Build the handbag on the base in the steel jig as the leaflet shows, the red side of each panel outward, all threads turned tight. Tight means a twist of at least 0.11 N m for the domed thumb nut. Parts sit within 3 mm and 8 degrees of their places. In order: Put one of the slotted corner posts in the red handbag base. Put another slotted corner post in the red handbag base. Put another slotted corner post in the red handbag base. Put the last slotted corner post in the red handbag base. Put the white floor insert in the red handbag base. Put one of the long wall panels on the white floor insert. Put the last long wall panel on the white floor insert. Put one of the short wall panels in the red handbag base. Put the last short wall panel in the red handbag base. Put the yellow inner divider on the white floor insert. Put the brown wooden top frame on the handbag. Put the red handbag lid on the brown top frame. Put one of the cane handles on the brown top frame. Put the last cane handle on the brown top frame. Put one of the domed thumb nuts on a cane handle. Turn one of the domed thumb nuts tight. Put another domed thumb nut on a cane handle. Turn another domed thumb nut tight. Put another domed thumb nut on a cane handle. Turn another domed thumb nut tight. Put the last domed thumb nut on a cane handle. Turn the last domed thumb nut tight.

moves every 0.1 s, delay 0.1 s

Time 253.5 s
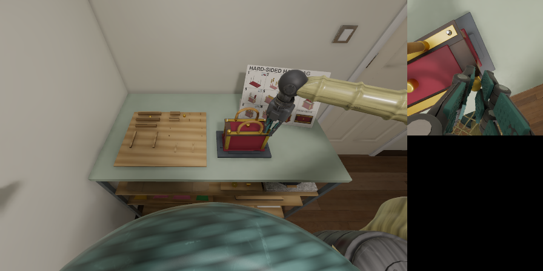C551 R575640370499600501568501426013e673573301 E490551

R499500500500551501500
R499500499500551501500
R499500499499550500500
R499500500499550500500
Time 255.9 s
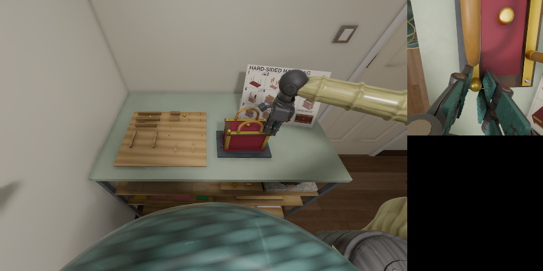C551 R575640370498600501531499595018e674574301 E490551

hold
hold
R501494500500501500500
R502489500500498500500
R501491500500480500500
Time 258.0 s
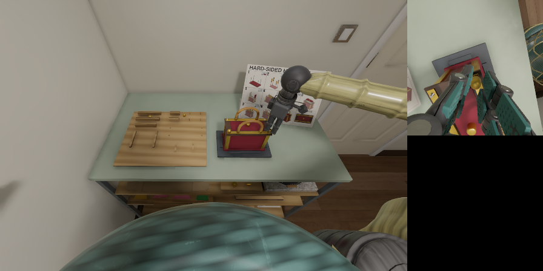C551 R576636370499600501450500413018e674573300 E490551

R500499500500450499500
R500500500500449499500
R499500500500449500500
R499500499500450500500
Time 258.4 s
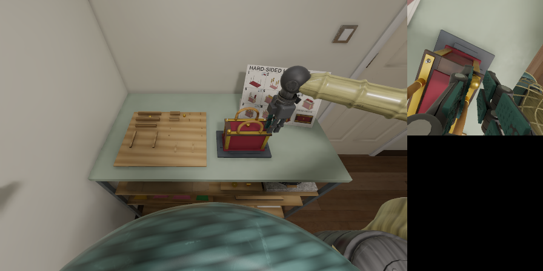C551 R576637371499600501526501403018e674574301 E490551

R499499499501450500500
R499499500501449500500
R500500500500449500500
R500500500500449499500
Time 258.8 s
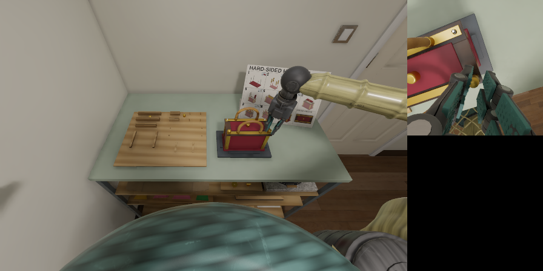C551 R576637370499600501586502449018e674573300 E490551

R499499500500449499500e501503501
R499499499500449500500
R500501499500450500500
R499500500501450500500
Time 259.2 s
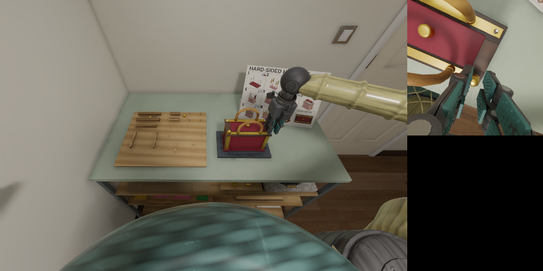C551 R576638370499600501597501524018e674574300 E490551

R498500500501454500500
R498505500500470500500
R497509500500488500500
R498507500500499500500
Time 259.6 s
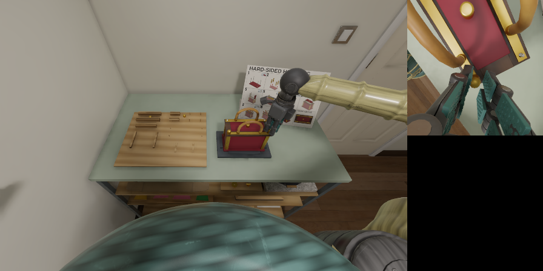C551 R575639370498600501570501571018e674574301 E490551

R499502500500508500482
R499499499500526500500
R499499499500543500500e500503500
R499499499500550500500
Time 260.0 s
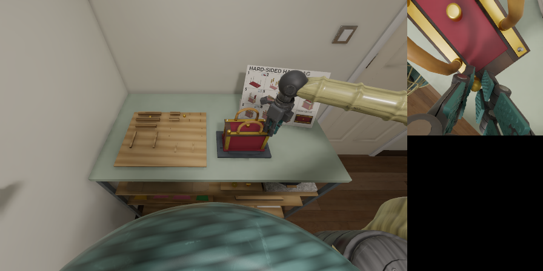C551 R575640370499600501586501550013e674574301 E490551

R499499499500551500500
R499499500500550500500
R499499500499550500500
R499499500499551500500
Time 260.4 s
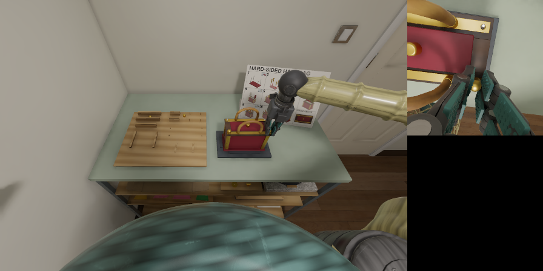C551 R575640370499600501597501476013e673574301 E490551

R499499499500551500500
R499499499500551500500e501502499
R499499499500551501500
R499499499500550501500
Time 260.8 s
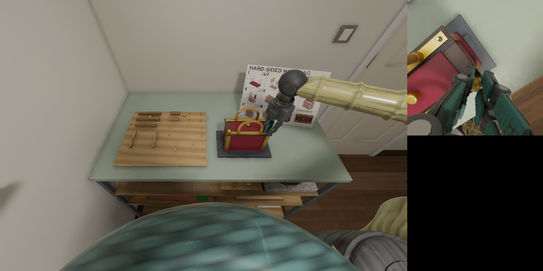C551 R575640370499600501552501415013e673573301 E490551

R499499500500550500500
R499499500500551500500
R499499500500551501500e501504499
R499499499500551501500
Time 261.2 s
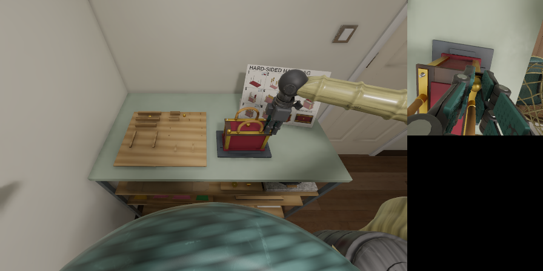C551 R575640370499600501477501403013e673573301 E490551

R499499499499551501500
R499499499499550500500
R499499499500550500500
R499499500500551500500
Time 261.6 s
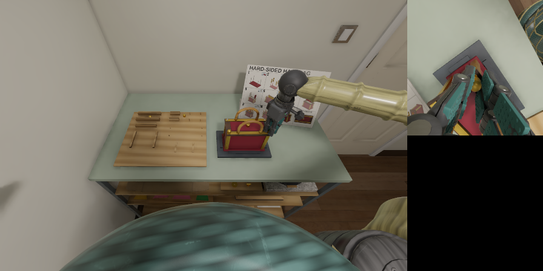C551 R575640370499600501416500446013e673574301 E490551

R499499500500551500500
R499499499500551501500e500502499
R499499499500551501500
R499499499500550501500
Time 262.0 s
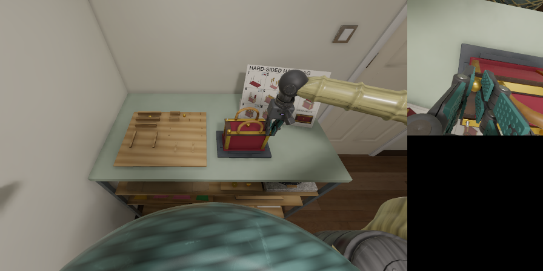C551 R575640370499600501402499521013e674574301 E490551

R499499500499550500500
R499499500499551500500
R499500500500551500500
R499500499500550500500
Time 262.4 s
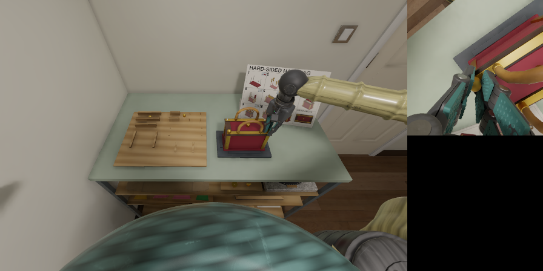C551 R575640370499600501445499583013e673573301 E490551

R499500499500551501500e501505499
R499500500500551501500
R499500500500544500510
R499500500500524500505
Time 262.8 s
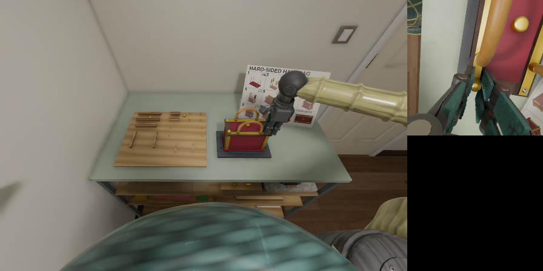C551 R575640371499600501518499598013e674575301 E490551

R499500500500507500500
R500499499
R500499499
hold
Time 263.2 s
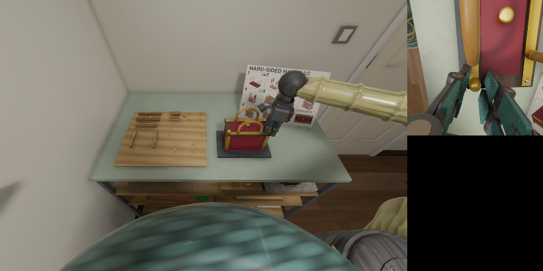C551 R575640370499600502531499595023e673575301 E490551

hold
hold
hold
hold
R501494500500501500500
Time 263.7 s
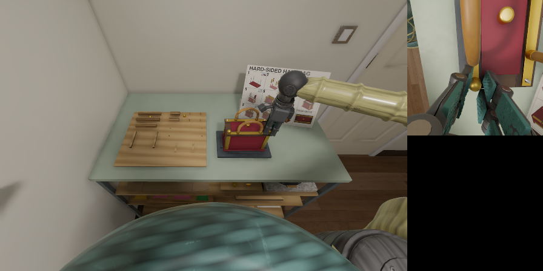C551 R575640370499600502530499595018e674575301 E490551

R502489500500499500500
R501491499500480500500
R500497499500460500500
R499500500500451500500
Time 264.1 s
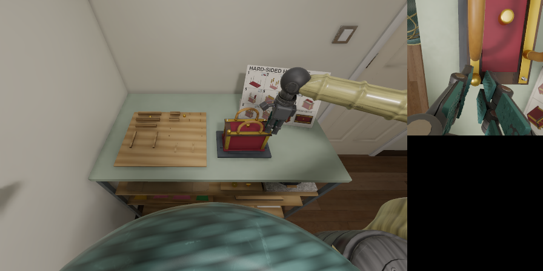C551 R576637370499600501519499598018e674574300 E490551

R499500501500449500500
R500499500500449499500e500503501
R500499499501449499500
R499500499501449500500
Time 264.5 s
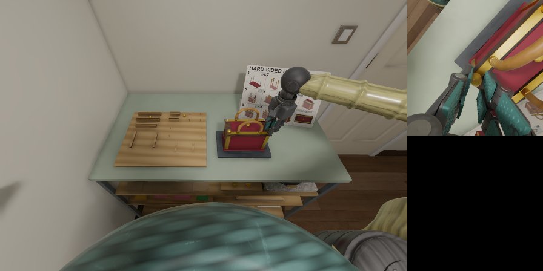C551 R576637370499600501446499584018e674574300 E490551

R499499500500450500500
R499500500500450500500
R499500500500449500500
R500499500500449500500
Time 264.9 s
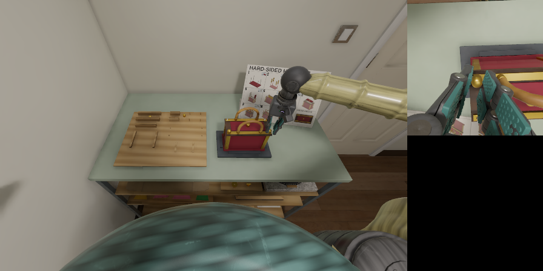C551 R576637370498600501402498522018e674573300 E490551

R500499500501449500500e500504500
R499500500501449500500
R499500499500449499500
R499499500500450499500
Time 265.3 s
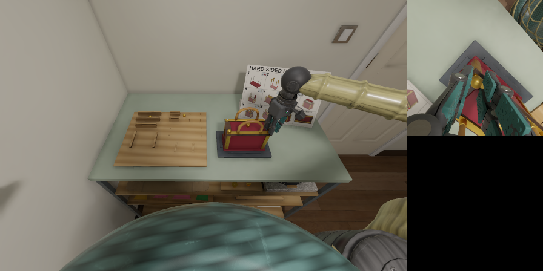C551 R576637370498600501415499447018e674574300 E490551

R499499500500450500500
R500500500500449500500
R500500499501449500500
R499499499501450500500
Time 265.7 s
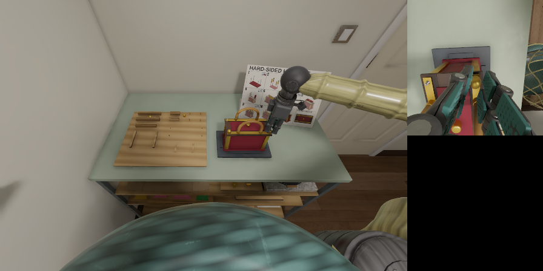C551 R576637370499600501477500403018e674573301 E490551

R499499500500449500500e501504500
R499500500500449499500
R500501500500449499500
R499499500500449500500
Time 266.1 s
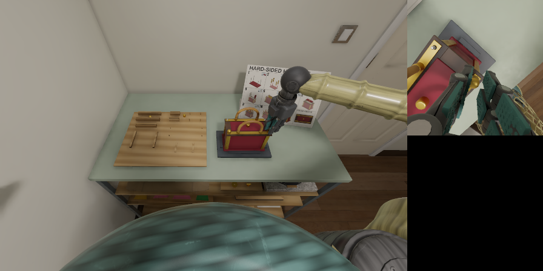C551 R576637370499600501552501414018e674574301 E490551

R499499500500449500500
R499499500501450500500
R500500499501450500500
R500500499500449500500
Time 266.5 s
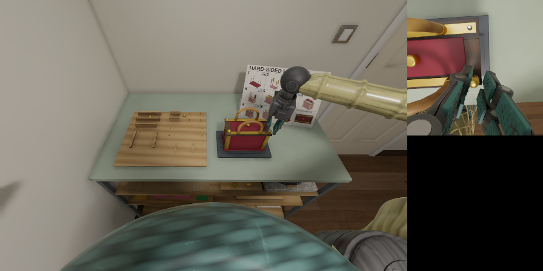C551 R576637371499600501597502475018e674574301 E490551

R499499500500449499500e500501501
R499499500501450499500
R499501500500454500500
R498506499500470500500
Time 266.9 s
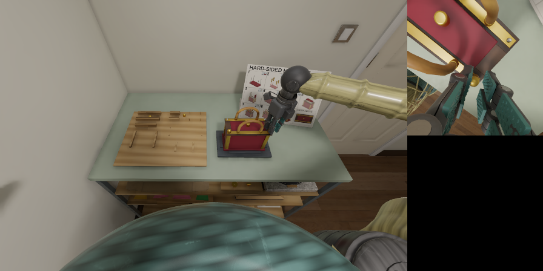C551 R576636370499600501587500550018e674573300 E490551

R497510499500488500500
R497506500500499500500
R499501500500508500482
R500500500500526500500
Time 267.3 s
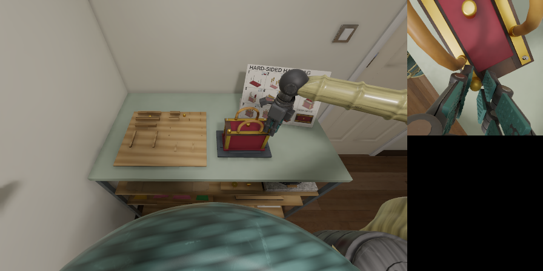C551 R575639370499600501570500571018e674573301 E490551

R500500500500543500500e501503500
R499500500500550500500
R499500500500551500500
R499500500500551500500
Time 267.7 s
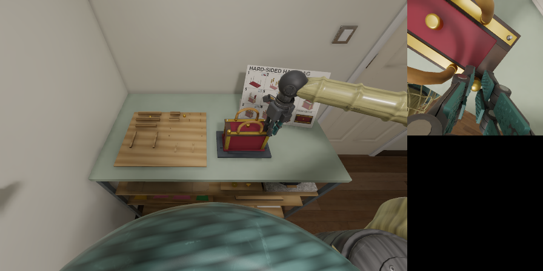C551 R575641370499600501597501523013e674575301 E490551

R499500500500550500500
R499500500499550501500
R499500500499551501500e500502500
R499500500500551500500
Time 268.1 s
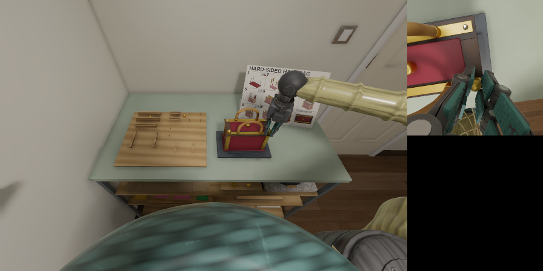C551 R575640370499600501586501449013e674574301 E490551

R499500500500550500500
R499500500500550500500
R499500500500551500500
R499500500500551500500e501503500
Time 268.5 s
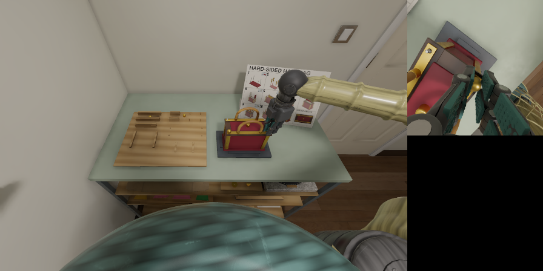C551 R575640371499600501526501403013e673574302 E490551

R499500500500551501500
R499500500500550501500
R499500500500550500500
R499500500499551500500
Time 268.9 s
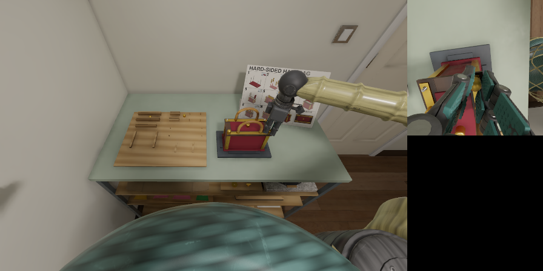C551 R575640371499600501451500413013e673575301 E490551

R499500500499551501500
R499500500500550501500
R499500499500550500500e501503499
R499500499500551500500
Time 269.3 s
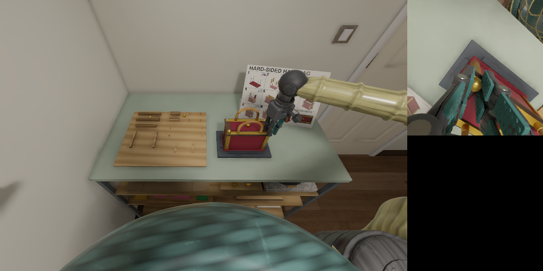C551 R575640370498600501404499472013e673574301 E490551

R499500500500551500500
R499500500500551500500
R499500500500550500500
R499500500500550501500
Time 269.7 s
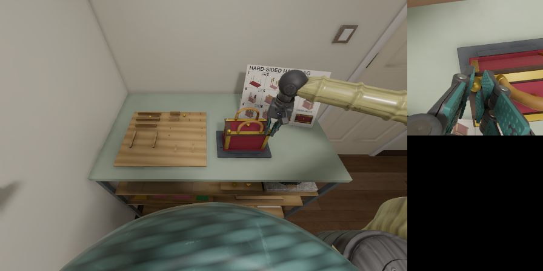C551 R575640371499600501412498548013e674574301 E490551

R499500500500551501500e501503499
R499500500500551500500
R499500500499551500500
R499500500499551500500
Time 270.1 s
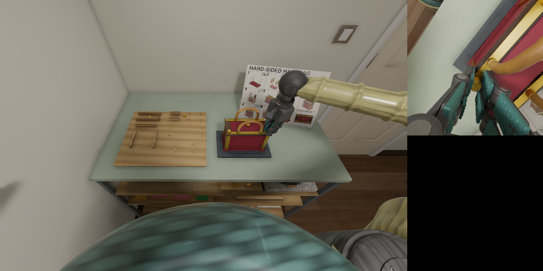C551 R575640370499600502470498595013e674575301 E490551

R499500500500544500510
R499500500500524500505
R499500500500507500500
hold
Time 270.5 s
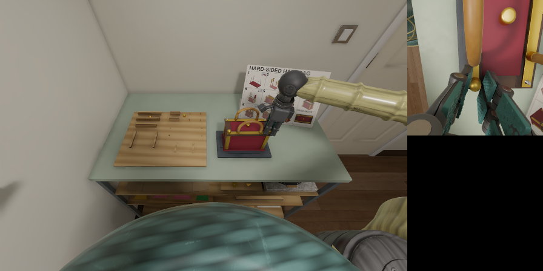C551 R575640371499600501529499596020e673574302 E490551

hold
hold
R501494499500501500500
R502489499500498500500
R502491500500480500500
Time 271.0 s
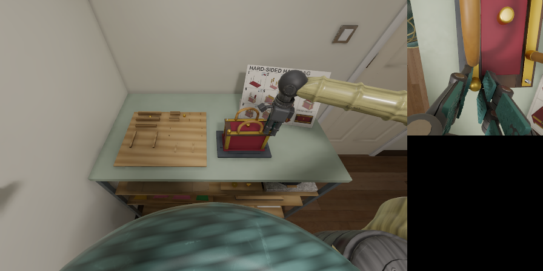C551 R575639370499600501531499595018e674574301 E490551

R500497500500460500500e501503499
R499500500500451500500
R500500500500449500500
R500499500501449500500
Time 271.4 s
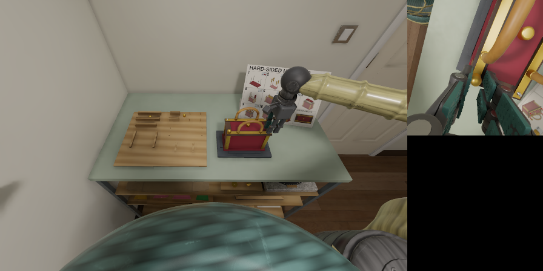C551 R576637370499600501481499598018e674574300 E490551

R499500499501449500500
R499500499500449499500
R499499500500449499500
R499499500500450500500e501503500
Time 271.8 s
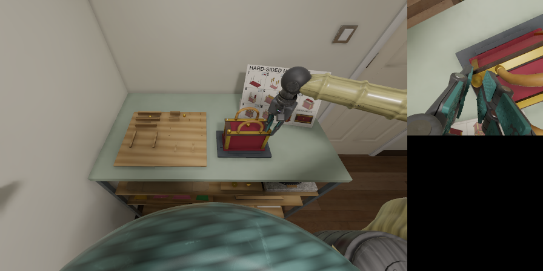C551 R576637370499600501417498556018e674573300 E490551

R499500500500450500500
R500500499501449500500
R499499500501449500500
R499499500500449500500
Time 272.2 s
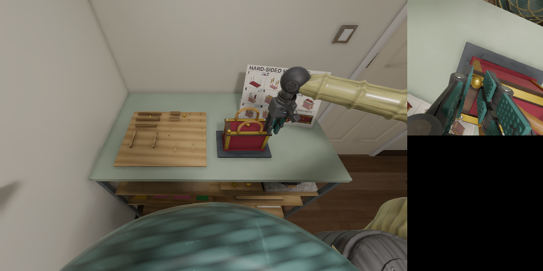C551 R576637370499600501402499483018e674574300 E490551

R499500500500449500500
R500500500500449500500
R500500499501450499500e500502500
R499499499501450499500
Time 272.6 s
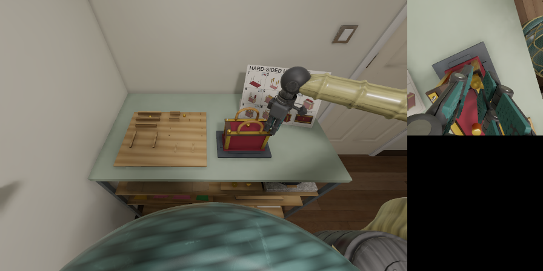C551 R576637370498600500442499418018e674573300 E490551

R499499500500449500500
R499499500500449500500
R500500500500449500500
R500500500500449500500e501503500
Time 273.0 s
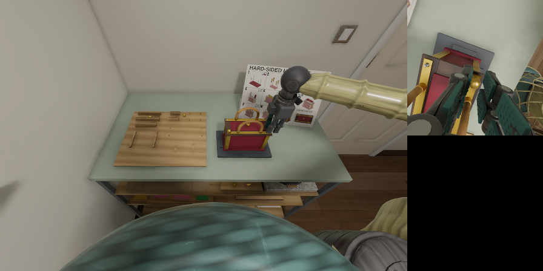C551 R576637370499600501516501401018e674573300 E490551

R499500500500449500500
R499500499501450499500
R499499500501449500500
R500499500500449500500
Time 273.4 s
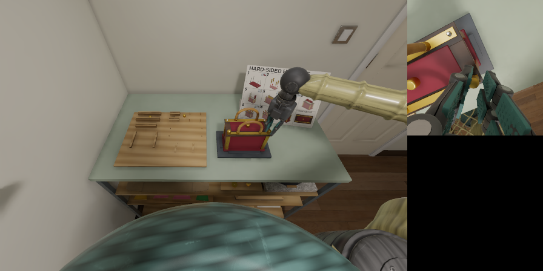C551 R576638370499600501581501441018e674574300 E490551

R500500500500450499500
R499500500501450499500e501504500
R499500500501449500500
R500500499500449500500
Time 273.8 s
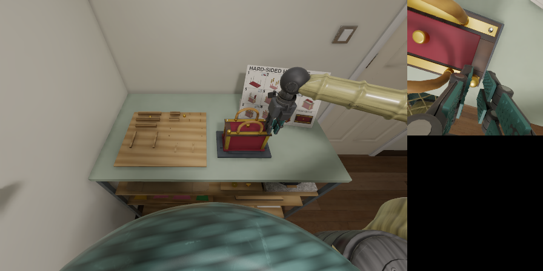C551 R576638371499600501599501514018e674575301 E490551

R499500499500454500500
R497505500500470500500
R497509500500488500500
R498507500500499500500
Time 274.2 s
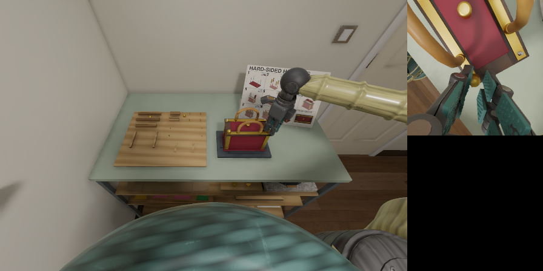C551 R575638370498600501571500570018e674575301 E490551

R499502499500508500481
R499499499500526500500
R499499500500543500500
R499499500500550500500
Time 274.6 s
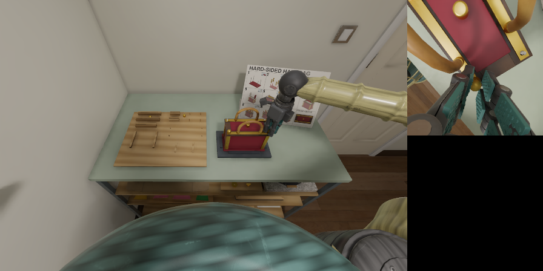C551 R575640370498600501581501558014e674575301 E490551

R499499500500551500500
R499499500500551500500e501504500
R499499500500550500500
R499499500500550500500
